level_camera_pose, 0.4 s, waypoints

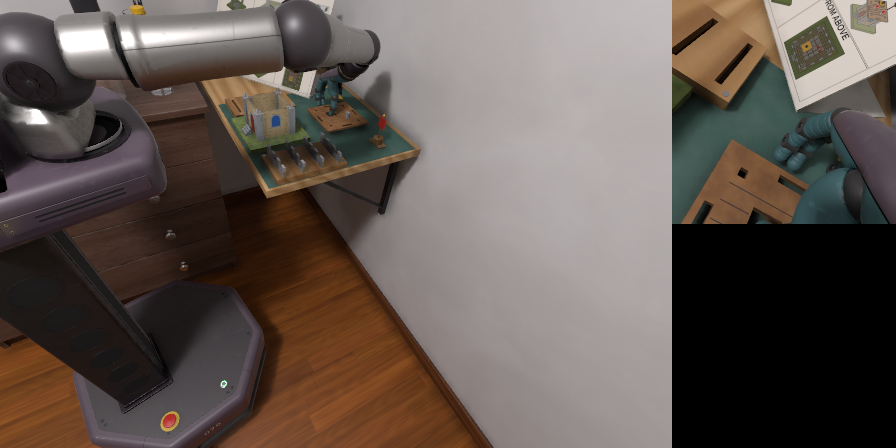R 12 478 945, -8 100 -4, -49 0 87, 52, tips 15 13 124, 23 80 126, 7 80 125, -10 40 66, -22 39 59. Base. Camera 1293, 6 73 68, 100 -9 0
R503620486492600496451500587052t500500500i500500500m500500500r500500500l500500500 B500500500

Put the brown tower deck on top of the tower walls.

R503620486492600496451500587038t500507500i500490500m500491500
